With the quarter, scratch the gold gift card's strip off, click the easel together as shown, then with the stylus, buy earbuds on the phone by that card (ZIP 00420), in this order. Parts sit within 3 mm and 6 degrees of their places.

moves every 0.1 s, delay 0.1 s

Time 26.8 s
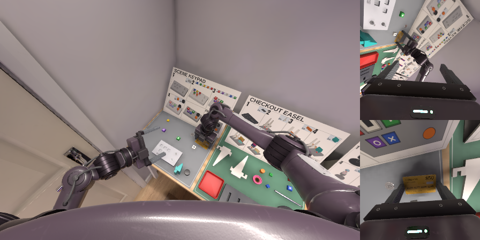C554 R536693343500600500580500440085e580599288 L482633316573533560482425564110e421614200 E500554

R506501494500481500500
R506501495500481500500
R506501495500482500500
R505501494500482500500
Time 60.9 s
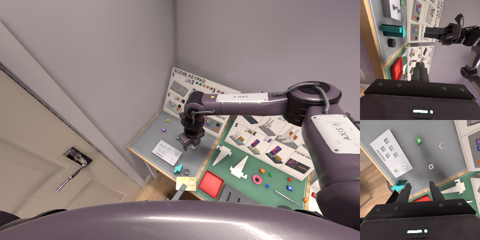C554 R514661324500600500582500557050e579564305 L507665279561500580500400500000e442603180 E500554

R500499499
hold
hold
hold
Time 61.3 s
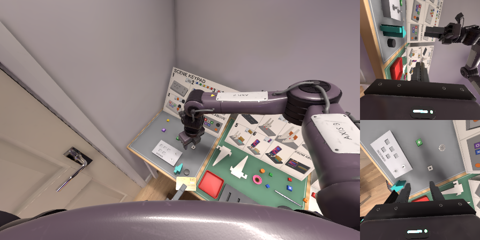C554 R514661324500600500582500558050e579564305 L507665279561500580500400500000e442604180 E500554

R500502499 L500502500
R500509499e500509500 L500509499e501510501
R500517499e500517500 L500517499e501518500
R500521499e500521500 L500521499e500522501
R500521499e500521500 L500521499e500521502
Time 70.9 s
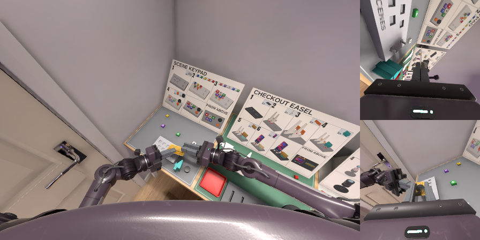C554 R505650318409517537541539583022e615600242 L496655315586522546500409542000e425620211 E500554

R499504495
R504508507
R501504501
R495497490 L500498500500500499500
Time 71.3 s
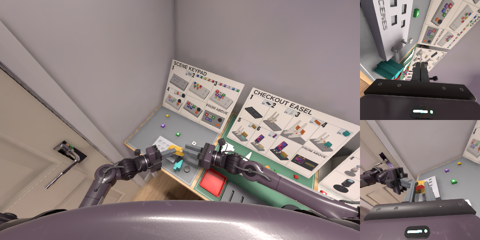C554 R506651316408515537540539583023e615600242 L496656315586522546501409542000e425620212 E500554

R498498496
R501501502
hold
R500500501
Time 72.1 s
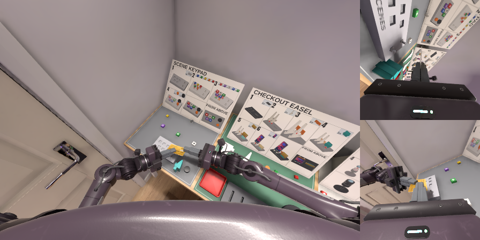C554 R506652315408516537540539583000e615600241 L496655315586522546500409542000e424620212 E500554

hold
hold
hold
hold
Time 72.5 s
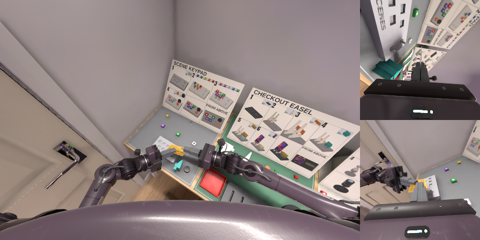C554 R506652315408516537540539583000e615600241 L496655315586522546500409542000e424620212 E500554

R506491496500500500536 L500480499
R513483494 L500461499
R517482492 L499452500
R518488490 L498448501
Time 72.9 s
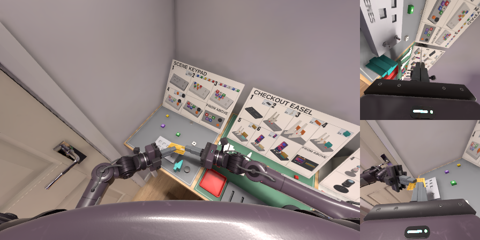C554 R508646315408514537540538583000e618597240 L496648314586523545502410543000e424619210 E500554

R514499492 L496446504e499500500
L496451504e501501502
L499473500
L500490499
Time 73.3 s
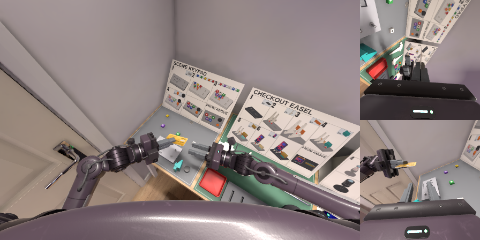C554 R513643313408515537540539583036e621591239 L496628315586523546501409542000e422618210 E500554

R499499499
hold
R500498499
R500494499e500495500 L499495499e500495501
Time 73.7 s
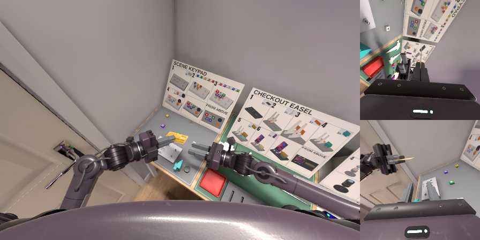C554 R513643313408516537540539583036e621591239 L496625315586522546500409542000e422618210 E500554

R499487499e499488500 L499487499e500487501
R499481499e499482501 L499481499e500481501
R500482499e499482501 L500481499e500482501
R500487499e500487500 L500487499e500487501
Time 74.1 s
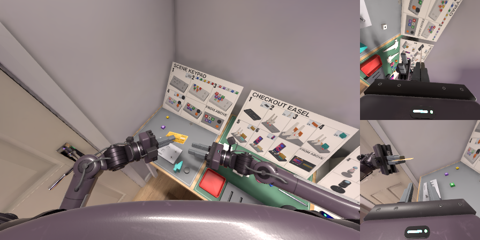C554 R513643313408516537540539583036e621591238 L496625315586522546500409542000e422618210 E500554

hold
L499498499
hold
hold
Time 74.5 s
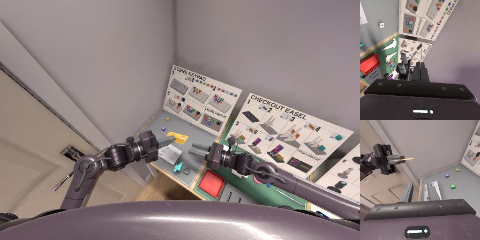C554 R513643313408516537540539583036e621591239 L496625315586522546500409542000e422618210 E500554

hold
B505503506
B515508519
L498501501 B523512531
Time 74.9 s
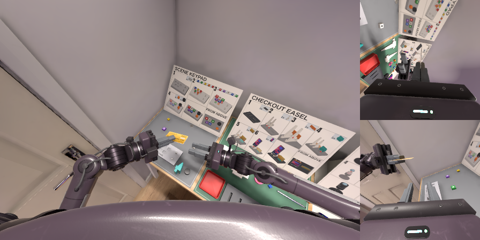C554 R512643313408515537540539583036e621591238 L495625315586522546501409542000e421618211 E500554

B524513531
B516508519
hold
hold
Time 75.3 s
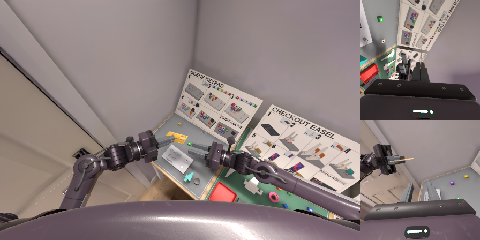C555 R513643312409516537540539583036e623591235 L496626314586522546500410543000e424618207 E500554

hold
hold
hold
hold
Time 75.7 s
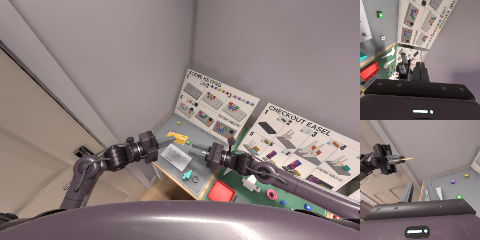C554 R512643313408515537540539583036e621591240 L496625315586522546500409542000e421618211 E500554

R498499501
hold
hold
R500499499498500500504
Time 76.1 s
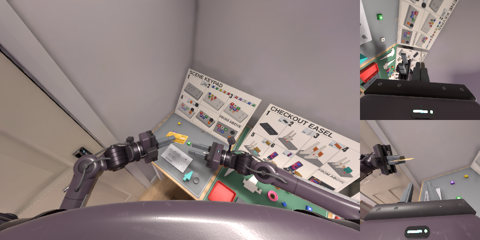C554 R513643312408516537540539583036e622591238 L496625314586522546500409542000e422618210 E500554

R501502505487503501500
R503504511475506502500
R504505512469507503500
R504505511469508503500
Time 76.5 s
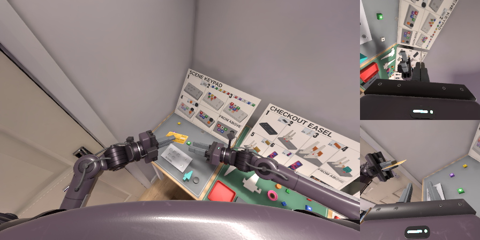C554 R514644316410523537544560568040e621591239 L496625315586522546500409542000e422618210 E500554

R505506510469510502500
R505506510469511502500
R504506510470511503500
R504507510471512503500
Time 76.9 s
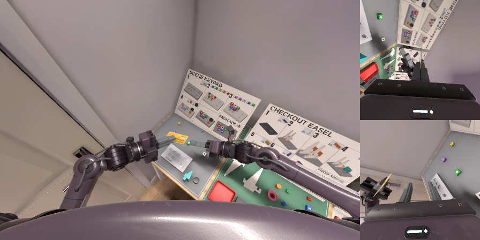C554 R516647321415538536548584525040e621592241 L496625315586522546500409542000e422618210 E500554

R504507510471514502500
R504507509471515501500
R504507509472515501500
R505508509472516501500
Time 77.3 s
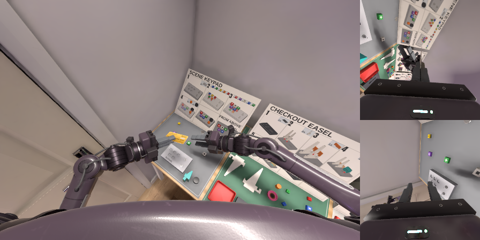C554 R518650325421551534545586476040e618594244 L496625315586522546500409542000e422618210 E500554

R505507510473517501500
R504508510474518501500
R504508509475520501500
R505508509475521500500
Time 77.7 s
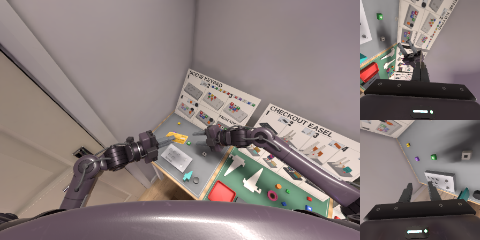C554 R520654330429563530531567433040e615598249 L496625315586522546500409542000e422618210 E500554

R505508509475521500500
R504508509476521500500
R504508509477522500500
R505508509478524499500
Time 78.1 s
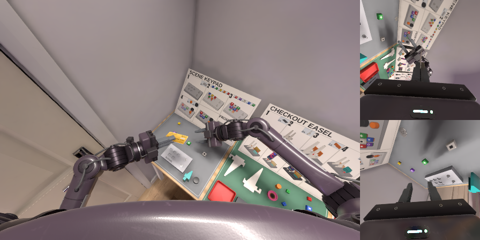C554 R522658335438574526504537407040e609602255 L496625314586522546500409542000e422618210 E500554

R505509509479525499500
R505509509480525498500
R505509509480525498500
R505508509481526498500
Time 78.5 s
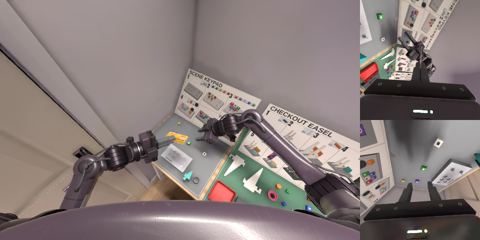C554 R525663339449583523468506406040e603605261 L496625314586522546500409542000e422618210 E500554

R505508509482527497500
R506509509483527497500
R506509509484527497500
R506509509485528496500
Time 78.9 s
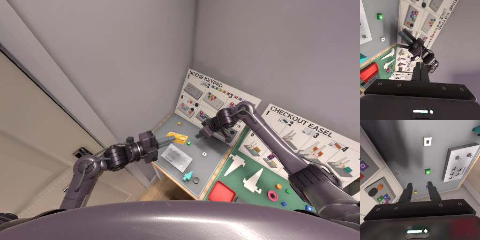C554 R527667344461590517432484428040e595607268 L496625314586522546500409542000e422618209 E500554

R505509509486529495500
R505510508487529495500
R506510508488529495500
R506510509489530495500
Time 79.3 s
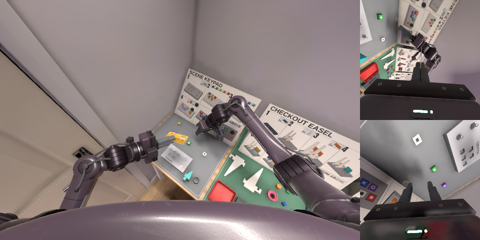C554 R530672348474596512408479469040e587607275 L496625314586522546500409542000e422618209 E500554

R506510510491530494500
R506511510491530493500
R506511510492531493500
R506512509493531493500
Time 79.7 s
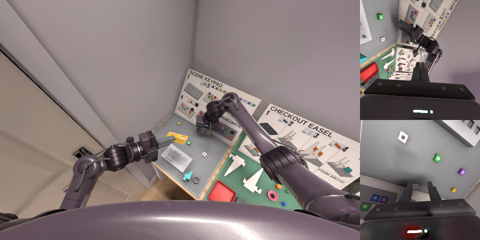C554 R533677353487599506402486517040e577606281 L496625314586522546500409542000e422618209 E500554

R507513509494530492500
R506512509496528492500
R504506505498517495500
R502501501500506499500
